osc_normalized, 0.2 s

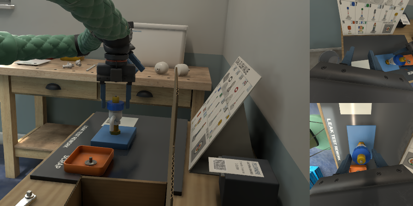R 629 -61 126, 0 0 -100, 100 4 0, 61. L 696 130 204, 66 -36 -66, -47 -88 0, 42. Base. Camera 669 -1022 396, 8 96 -26, 100 -7 5

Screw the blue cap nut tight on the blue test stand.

[-0.001, 0.001, 0.004, -0.001, -0.002, 0.163, -0.11, 0.000, 0.000, 0.000, 0.000, 0.000, 0.000, 0.24, 0.000, 0.000, 0.000]
